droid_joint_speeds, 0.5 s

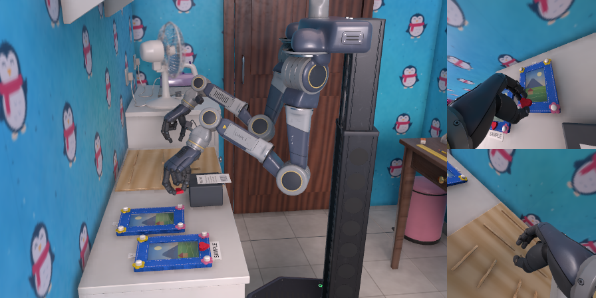R joints -39 35 55 95 -7 -86 -39, 541 -157 142, 0 0 -100, 94 34 0, 23, tips 15 28 124, 24 66 126, 6 66 125, -10 40 66, -21 39 60. L joints 36 9 -47 110 -21 -91 44, 450 231 106, 0 0 -100, -80 -60 0, 19, tips 15 -28 124, 24 -61 125, 6 -63 125, -10 -43 56, -22 -42 51. Torso joints 621. Base. Camera 186 1383 640, 10 -94 -33, -99 -10 0

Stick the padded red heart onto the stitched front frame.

[0.00, 0.00, 0.00, 0.00, 0.00, 0.00, 0.00, 0.75, 0.000, 0.000, 0.000, 0.000, 0.000, 0.000, 0.000, 0.000, 0.000, 0.000, 0.000, 0.000, 0.000, 0.000, 0.000, -0.12, -0.04, 0.03, -0.42, -0.26, 0.07, 0.72, 0.95, 0.000, 0.000, 0.000, 0.000, 0.000, 0.000, 0.000, 0.000, 0.000, 0.000, 0.000, 0.000, 0.000, 0.000, 0.000, 0.000, 0.000, 0.000, 0.000]
